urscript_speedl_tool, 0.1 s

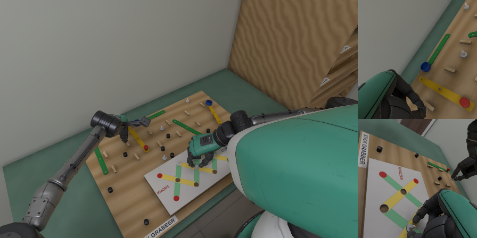R 75 652 399, -5 100 -1, -100 -5 -1, 6, tips 16 32 124, 16 62 126, 7 44 65, -10 42 57, -22 41 52. L -184 635 496, 0 100 -1, 14 -1 -99, 0, tips 14 -38 124, 16 -54 126, 7 -44 64, -10 -41 57, -21 -40 52. Base. Camera 1502, 1 73 68, 100 -2 0

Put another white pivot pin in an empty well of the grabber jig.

speedl(in_tool([-0.036, 0.029, -0.036, 0.00, 0.00, 0.00]), a=5) # right
rq_move(224) # right
set_thumb([0.000, 0.000, 0.000]) # right
set_index([0.000, 0.000, 0.000]) # right
set_middle([0.000, -0.004, 0.041]) # right
set_ring([0.000, -0.003, -0.012]) # right
set_little([0.008, -0.009, 0.041]) # right
speedl(in_tool([0.184, 0.154, -0.001, -0.16, 0.03, 0.46]), a=5) # left
rq_move(255) # left
set_thumb([0.000, 0.000, 0.000]) # left
set_index([0.000, 0.000, 0.000]) # left
set_middle([0.000, 0.000, 0.000]) # left
set_ring([0.000, 0.000, 0.000]) # left
set_little([0.000, 0.000, 0.000]) # left
set_base([0.000, 0.000, 0.00])
